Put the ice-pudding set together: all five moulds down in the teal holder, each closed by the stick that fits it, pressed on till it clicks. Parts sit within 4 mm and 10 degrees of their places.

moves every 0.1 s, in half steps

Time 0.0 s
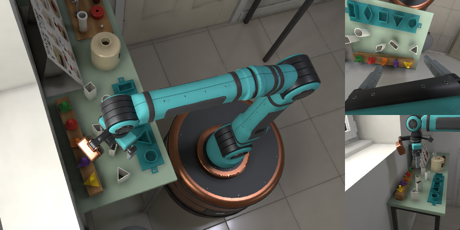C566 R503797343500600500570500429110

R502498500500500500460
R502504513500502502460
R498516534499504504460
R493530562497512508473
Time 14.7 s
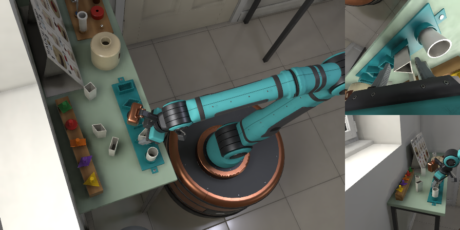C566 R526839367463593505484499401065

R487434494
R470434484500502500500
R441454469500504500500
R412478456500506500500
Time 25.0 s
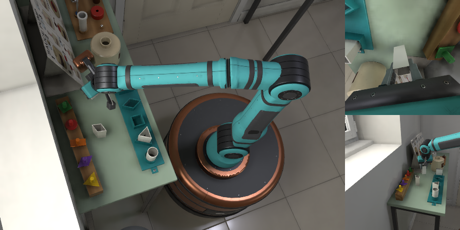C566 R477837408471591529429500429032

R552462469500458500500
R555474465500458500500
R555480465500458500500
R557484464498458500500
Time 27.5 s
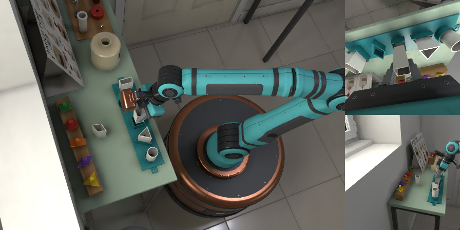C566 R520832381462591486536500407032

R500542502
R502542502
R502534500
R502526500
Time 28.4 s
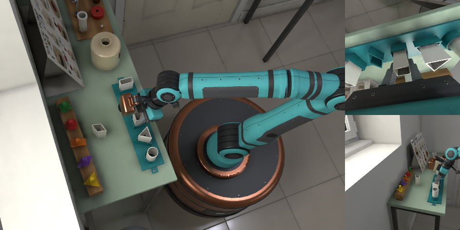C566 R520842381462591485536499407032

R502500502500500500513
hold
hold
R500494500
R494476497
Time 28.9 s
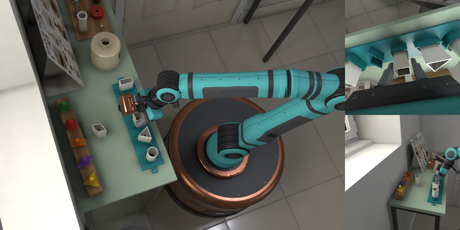C566 R519842381462591485536499407045

R485458493500502500500
R458446484500506500500
R430450473500510498500
R405464465502514498500
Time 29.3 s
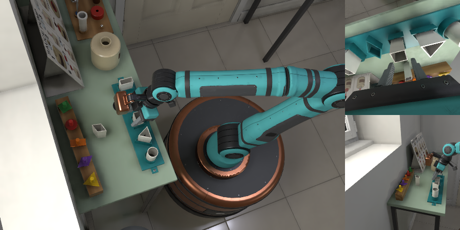C566 R515835379462591486534499406045

R396478459502516498500
R398488459500516500500
R405494463500514500500
R426500472500512500500
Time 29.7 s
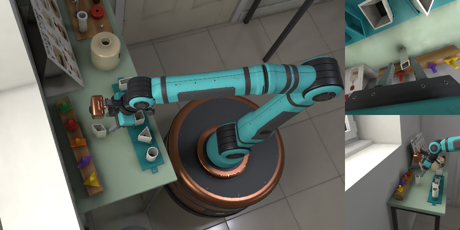C566 R494831371462592491523500403045

R449504481
R475502491
R492500497500502502500
hold
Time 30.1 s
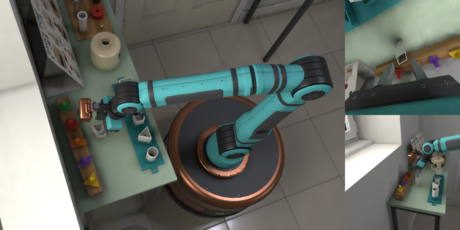C566 R487832369462592492520500402045

hold
hold
R498512500
R496528499
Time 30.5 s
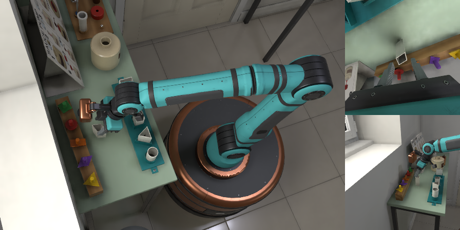C566 R487833369461592493519500402045

R492542499
R492546497
R492540497
R496534499
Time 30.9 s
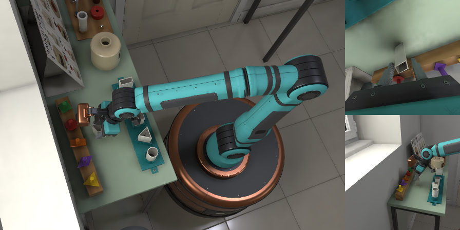C566 R485842368461592493519500402045

R498520500
hold
hold
hold
R502496500500500500475
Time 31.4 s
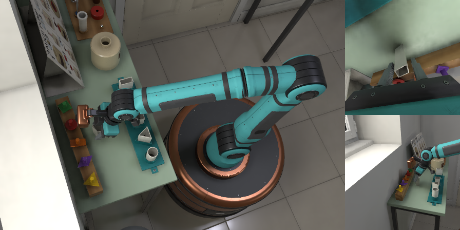C566 R485844368461592493519500402045

hold
hold
hold
R504494501
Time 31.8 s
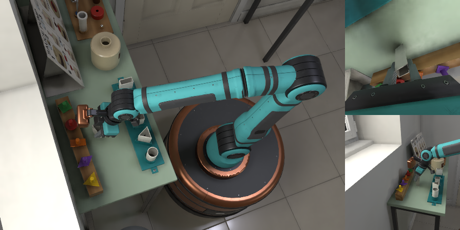C566 R485844368461592493519500402028

R506476503500498500492
R510454510500494500500
R524440523500484500500
R538440535500472500500
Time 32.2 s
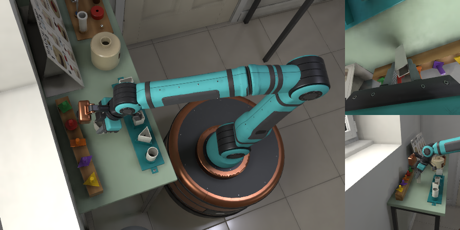C566 R487836370462592490525500403028

R552452548500462500500
R557464555500460500500
R559476557500460500500
R560484560500460498500
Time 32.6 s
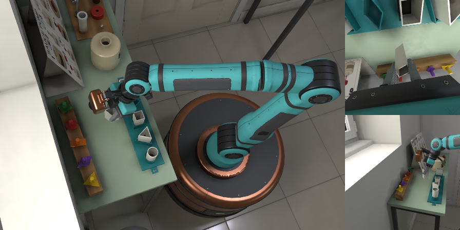C566 R497830380465592481548500412028

R562488560500458498500
R562492562500458498500
R562496562500460500500
R560502560500462500500
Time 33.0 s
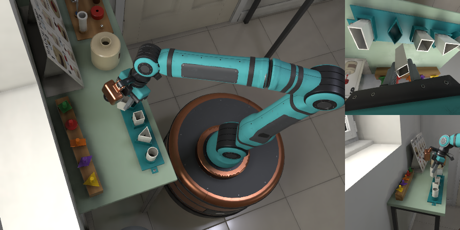C566 R508829391471592473569500428028

R550510548500468500500
R537516533500474498500
R521512518
R509506508
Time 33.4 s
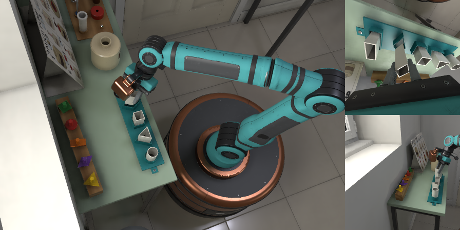C566 R514832396476592469579500438028

R504500503502498500500
hold
hold
R502512502498500498500
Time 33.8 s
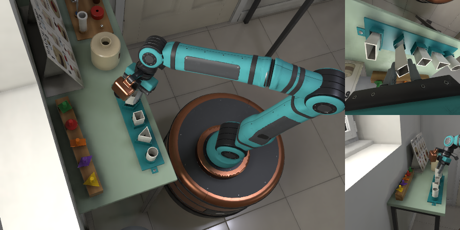C566 R514832397476592469579500439028

R502528502496502497500
R502542502
R502542500
R502534500
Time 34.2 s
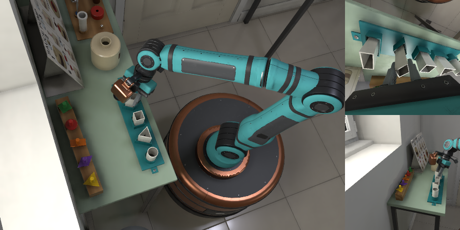C566 R514838397477592468579498438028

R502524500
R502512500
hold
hold
R502498500500498500514
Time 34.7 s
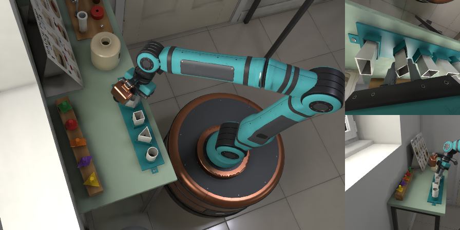C566 R514842397477592468579498438028

R502498500500498500512
hold
hold
R502494500
R502474500
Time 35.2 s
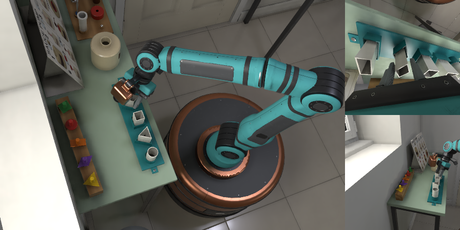C566 R514842397477592468579498439040

R502448500
R500426500
R494422499500502500500
R463442493498504502500
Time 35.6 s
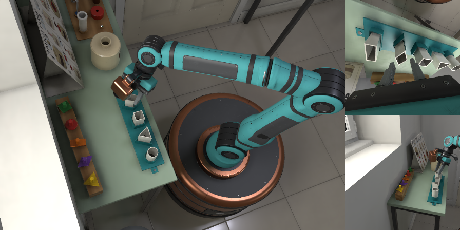C566 R513831397477592468579498439040

R429470487498508502500
R407494483497520504500
R403500485497532508500
R407496485496540511500
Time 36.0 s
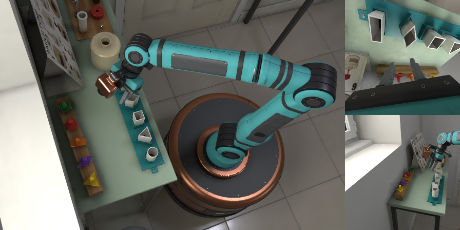C566 R499828394472591470572499431040

R407496485494542513500
R407494485494542513500
R409496486494542511500
R409496488496542511500
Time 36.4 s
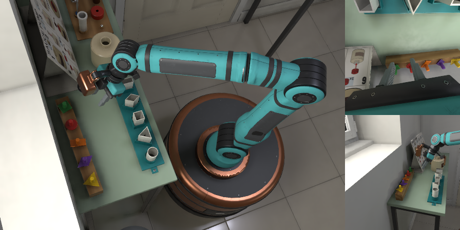C566 R482827392459588476552500415040

R409496488496542511500
R409496488496542513500
R413496488496542511500
R427500489496536511500
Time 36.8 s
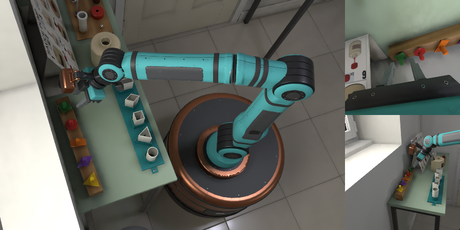C566 R465827390449585485528500404040

R445504492496528509500
R468502496
hold
hold
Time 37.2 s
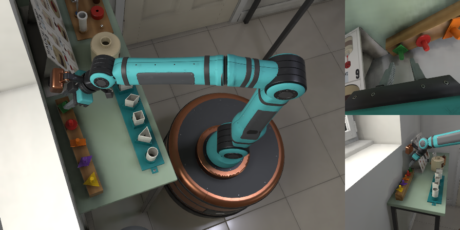C566 R457828389444583490516500401040

R504496501
hold
R502500500
R496518499
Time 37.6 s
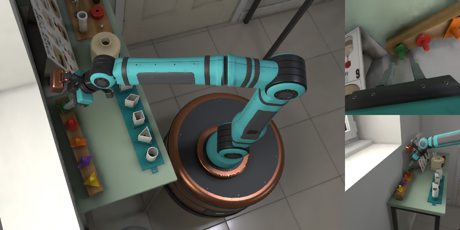C566 R457828389444582490516500401040

R490538498500502500500
R489550496
R489546496
R494528499
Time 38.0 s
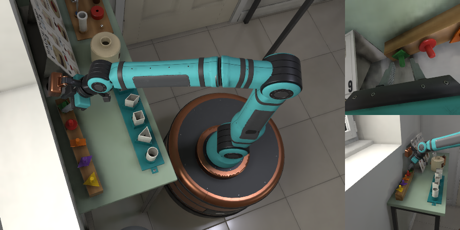C566 R455836388444583491516500401040

R498512500
hold
hold
hold
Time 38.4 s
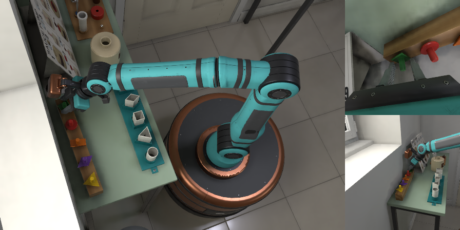C566 R455838388444583491516500401040

R502498500500500500467
hold
hold
hold
R502492500
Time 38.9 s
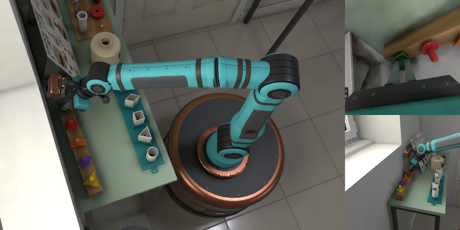C566 R455838388444583491516500401014

R502472500
R502446500
R504412499
R508394499
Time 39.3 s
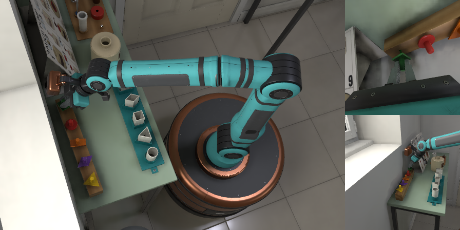C566 R455830388444583491516500401014

R533394496500502500500
R564412493500506500500
R597444491500510500500
R616472490500514500500
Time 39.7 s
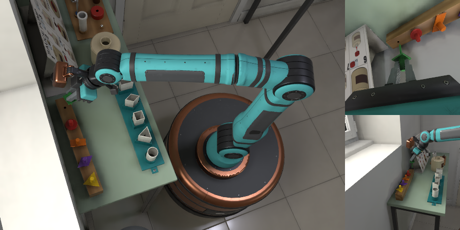C566 R464814387444583493512500401014

R624492490500516500500
R626498488500518500500
R626498488500518500500
R626498488500518498500
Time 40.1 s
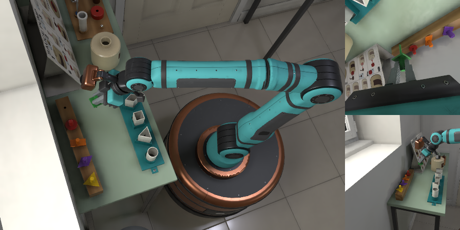C566 R486814385443582499502500400014

R628498490500516498500
R628498490500516498500
R624500490500516500500
R612502490500516500500
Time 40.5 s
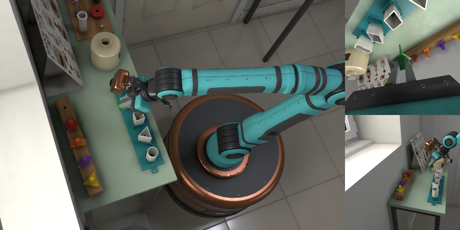C566 R508814383443582505491500400014

R587510493500512498500
R558514496500508498500
R531514499
hold
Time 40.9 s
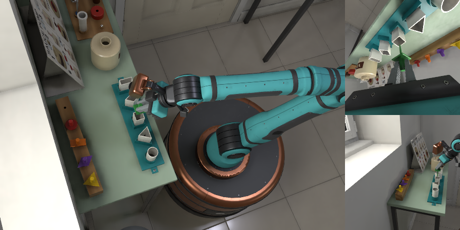C566 R520815382444582508486500401014

hold
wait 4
R500500502
hold
hold
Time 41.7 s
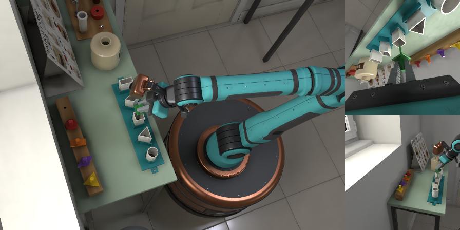C566 R521816382444583508485500401014

hold
R502512502500502500500
R502528502
R500546502
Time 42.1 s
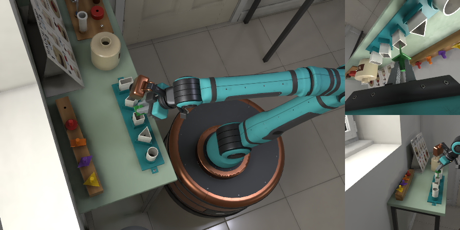C566 R521818382444583509485500401014

R500552500
R500550500
R502544500
R502532502
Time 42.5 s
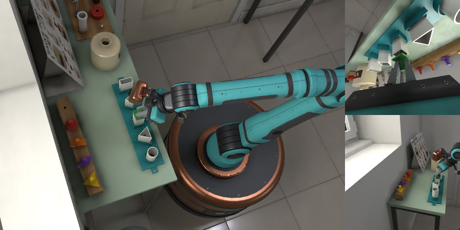C566 R521828382444583509485500401014

R502522502
R502516502
R502514500
hold
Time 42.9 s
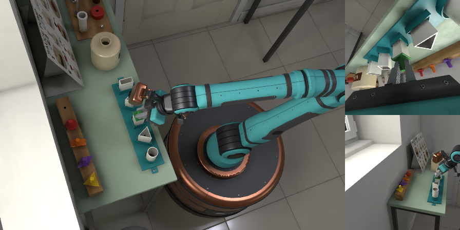C566 R521831382444582509485500401014

hold
hold
R500502502500500500519
R500500502
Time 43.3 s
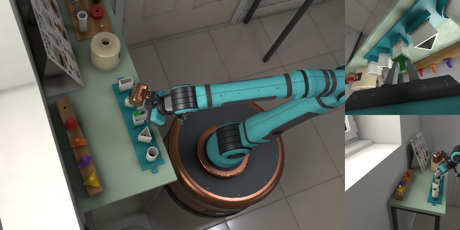C566 R521831382444582509485501401033

R500496502
R500490500
R502474500
R498454498
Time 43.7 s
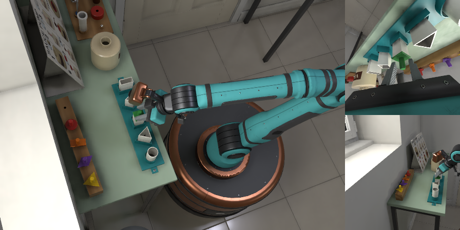C566 R521829382444582509485501401033

R483440483498498498500
R462442461498496498500
R440460438499492496500
R427480422501488494500
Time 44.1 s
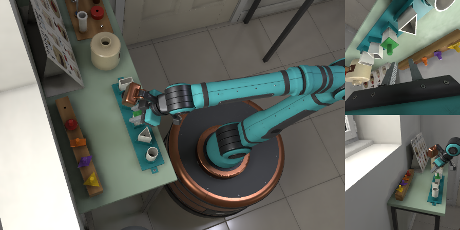C566 R515820376445583508487500401033

R420494414499484494500
R416500412499484494500
R418500412499484494500
R418500412499484494500
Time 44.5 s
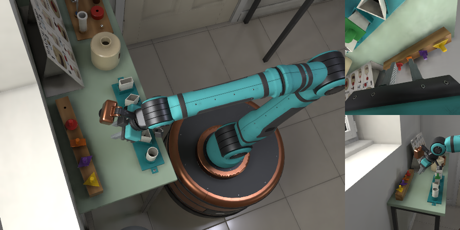C566 R498820359449586503497501400033

R420500412499482494500
R422502415499482494500
R427516422499484494500
R432530435497486493500
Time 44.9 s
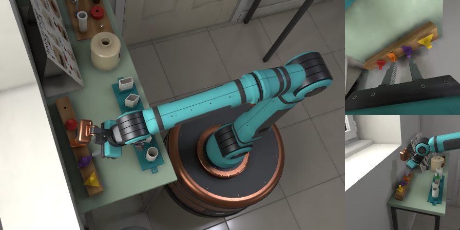C566 R484822344453588498507501400033

R453540457499490496500
R472536477498492498500
R491524492
hold
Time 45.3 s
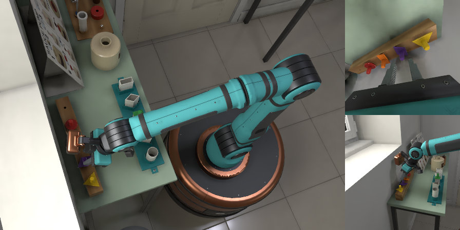C566 R479828339454589495512500401033

hold
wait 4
R504496499
hold
hold
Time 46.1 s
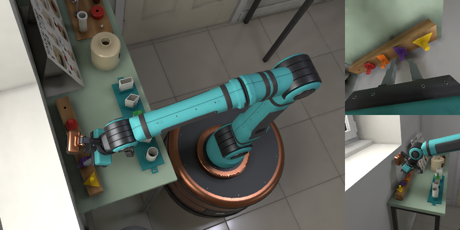C566 R479828339454589495512500401033

hold
R496518499
R492538499
R488552500
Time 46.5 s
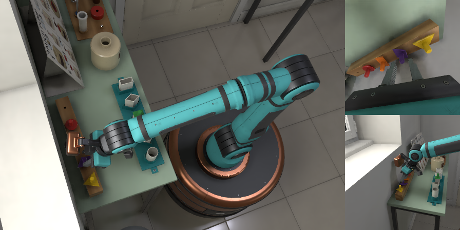C566 R478832339454589495512500401033

R490546500500498500500
R496530501
hold
hold
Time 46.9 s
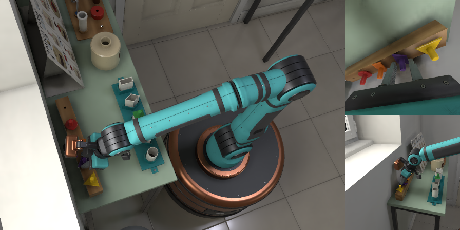C566 R477838339455589494513500401033

hold
hold
R502498498500500500474
hold
hold
